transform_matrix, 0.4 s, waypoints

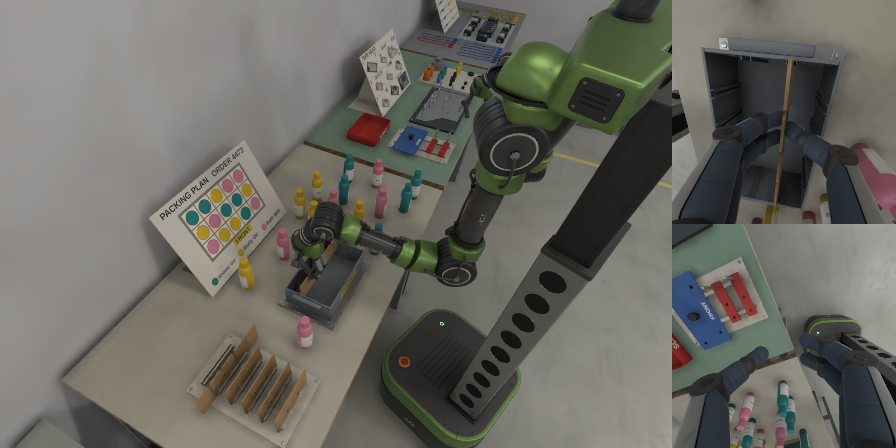R 441 -421 248, 0 0 -100, -100 -6 0, 34, tips 0 -26 145, 12 25 147, -12 25 147. L 385 445 95, -12 -5 -99, 93 34 -13, 0, tips 0 7 144, 12 -7 146, -12 -7 146. Base. Camera -145 913 1018, 48 -51 -71, -69 -72 4
right matrix: 0.060 -0.998 -0.003 0.441 -0.998 -0.060 -0.003 -0.421 0.002 0.004 -1.000 0.248; gripper: 0.034; thumb: 0.000 -0.026 0.145; index: 0.012 0.025 0.147; middle: -0.012 0.025 0.147
left matrix: -0.342 0.932 -0.117 0.385 0.940 0.339 -0.047 0.445 -0.005 -0.126 -0.992 0.095; gripper: 0.000; thumb: 0.000 0.007 0.144; index: 0.012 -0.007 0.146; middle: -0.012 -0.007 0.146
base: 0.000 0.000 0.000

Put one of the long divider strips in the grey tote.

right matrix: 0.060 -0.998 -0.004 0.441 -0.998 -0.060 -0.004 -0.421 0.004 0.004 -1.000 0.248; index: 0.012 0.026 0.147; middle: -0.012 0.026 0.147
left matrix: -0.342 0.933 -0.115 0.384 0.940 0.339 -0.046 0.445 -0.004 -0.124 -0.992 0.063; thumb: 0.000 -0.009 0.136; index: 0.012 0.008 0.139; middle: -0.012 0.008 0.139
